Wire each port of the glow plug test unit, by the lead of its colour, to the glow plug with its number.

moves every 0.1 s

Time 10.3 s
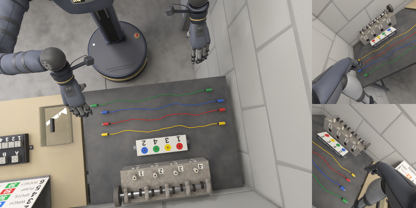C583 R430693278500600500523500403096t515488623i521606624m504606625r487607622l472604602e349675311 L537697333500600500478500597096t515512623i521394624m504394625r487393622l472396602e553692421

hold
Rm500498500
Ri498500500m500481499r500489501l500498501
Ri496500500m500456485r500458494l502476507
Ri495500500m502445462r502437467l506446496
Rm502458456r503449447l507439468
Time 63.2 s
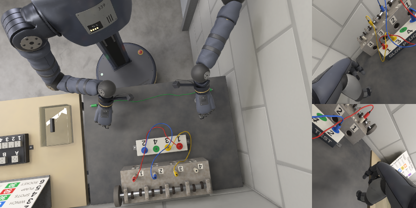C583 R438740260472596494495492400023t515521624i515574625m506544574r490541566l479539559e380725304 L554727271525596488488515598023t515479624i515426625m506457574r490460566l479461559e571663372

R484506516501495515500e504508531 L513516524505499482500
R484507516502495515500e501505527 L512516523506498483500
R484507517502495515500e498503524 L512518523506498484500
R484508518502495515500e495502522 L514520525506498483500
R483510519502495514500e492501522 L514523527507498483500
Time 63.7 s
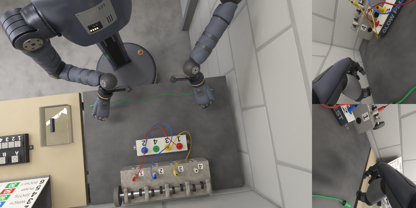C583 R429743268449586493506495400023t515521624i515574625m506544574r490541566l479539559e380728319 L561736284552585498489509599023t515479624i515426625m506457574r490460566l479461559e571666375

R481512519502496514500e490499527 L514525528507497485500
R481515519502496513500e490498531 L513527528506496488500
R483517518501497511500e488497525 L512527524505497491500
R486518514501497508500e489496521 L510526519504499493500
R491519508501498505500e495497521 L507524512502500495500
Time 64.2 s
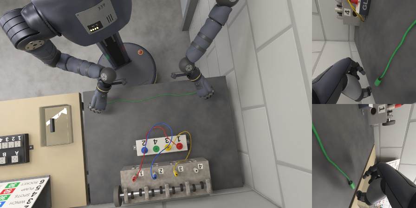C583 R419752278431572491514500401023t515521624i515574625m506544574r490541566l479539559e374726333 L569751299569571510486500599023t515479624i515427625m506457574r490460566l479461559e569673377

R496518505 L503522507501501498500
R499511502 L501513503
L500504500500500500500
hold
L500499500
hold
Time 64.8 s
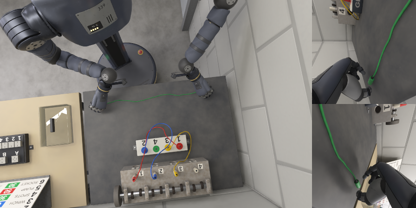C583 R418756279431571491514501401023t515521624i515574625m506544574r490541566l479539559e374726337 L570756300570571509486500599023t515479624i515427625m506457574r490460566l479461559e568675377

hold
hold
hold
R500499500
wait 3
R500506500499500501500t500503500i500496500 L499505500t500496500i500504500
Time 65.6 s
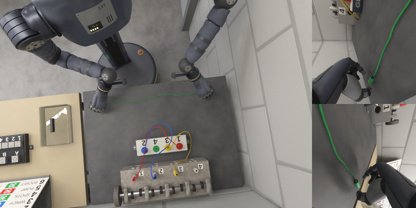C583 R418755279431571491514500401023t515521624i515574625m506544574r490541566l479539559e374726337 L570756300570571509486500599023t515479624i515427625m506457574r490460566l479461559e568675377

R499511499 L499510501
R499512499500501501500i500496500 L499512501
R499510500t500503500i500496500 L500510500t500497500i500504500
R500506500i500496500 L500506500t500497500
Rt501503500i500496500 Li499504500
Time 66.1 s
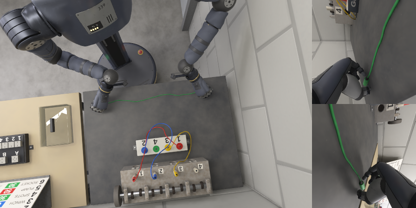C583 R418760279429570491513500401018t514524624i515570625m506544574r490541566l479539559e374726337 L570760300570571509486501599016t514475624i515431625m506457574r490460566l479461559e567678376

Rt501504500i500495500 L500502500501500500500t501497500i500504500
L500502500t501496500i500505500
Rt501504500i501494500 Li501505500
Rt501504501i501493500 Lt501496500i501506500
Rt501504500 Lt501496500i501507499
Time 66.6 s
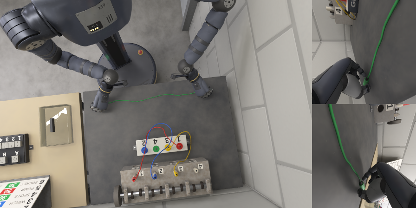C583 R418760279429570490513499401013t514528624i514568626m506544574r490541566l479539559e374726337 L569760300570570509487500599011t514471624i515433626m506457574r490460566l479461559e567678375

Rt501505500i501491499 Li501508499
Rt501506500i501490499 Lt501497500i501507499
R499501501501500499500i501489499 L500500500t501496500i501506500
R504492498499502497500t501505500i502489499 L499491496499499503500i501506500
R510481494498504494500t501505500i502490499 L499481490498498506500t500499500
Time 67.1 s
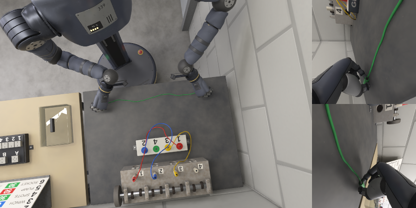C583 R418760278430571490513499401004t514533625i515561627m506544574r490541566l479539559e375726337 L569760300570571510486500599004t515467624i516440626m506457574r490460566l479461559e567677376

R517477489495506490500t501506498i501494498 L498478480496497509500t500496499i500505498r500500499
R522481486493508488500t501512496i501489496m501500498r500500498l500500498 L496479472494496512500t501492498i501508497m501500497r500500497l501500498e502490490
R524484484493509487500t502517494i502485494m501500497r500500497l501500497 L496480470493495514500t501493498i501505498e502489489
R524487484493509486500t502517494 L496480470493494514500t501491497i501506498m500500497r500500497l501500497
R523489485492509486500i503485494m500500497r500500497l501501497 L496480471493495514500m500500497r500500497
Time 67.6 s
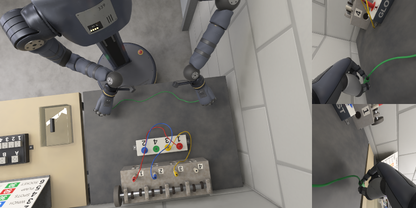C583 R430750272445583491497487401002t515534625i516559626m507544572r490541564l479539557e387729335 L567749286553585506478507597003t515467624i516441626m507456571r490460564l479461558e569672372

R522489486492509486500t502515495m500500497r500500497 L496479471492495514500t500493498i501508498m500500497r500500497l500500497
R522490486492509486500i503484494m500500497l500500498e521501494 L496479472492495514500
R522491486492509486500m500500497r500500497l500500498e517501488 L496479471493495514500m500500497r500499498l500499498
R522491486492509486500e515501483 L497479471493495514500
R522492486493509486500m500500497r500501497l500501498e513500480 L497479472493495514500
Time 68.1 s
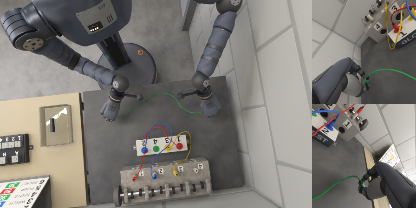C583 R445744263470594484473476407002t515535624i517559626m507544567r490541559l479540554e398729330 L564736268526597496464513593003t515467624i516441626m507456567r490460560l479460554e568669366

R522492486493509486500e512499480 L496479472493495514500t501492498i501507498m500500498r499499498l500499499
R522492486492508486500m500500497r500501498l500501498e512498480 L496480472493495514500
R522492487492509486500e512498482 L497480472493495514500
R522492486493509486500e512497479 L497480473493494513500
R523492486493509486500m500501499r499501499l500501499e512496479 L496480472492494513500
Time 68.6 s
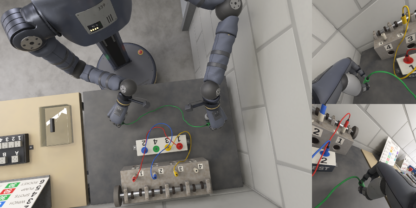C583 R458740255492596474450474417002t515535624i517559626m507544564r490542557l478541551e405728319 L561725252500599484452514586003t515467624i516441626m507456565r490459558l478459553e567667359

R522493486493509486500e512496481 L496480472492495514500
R522493487493509486500e511495480 L496480472493495514500
R523492487492508486500e512495483 L497480473493495514500
R523493486492508486500e513494483 L496481473493495514500
R523494487493509485500e512492480 L496482472493495513500
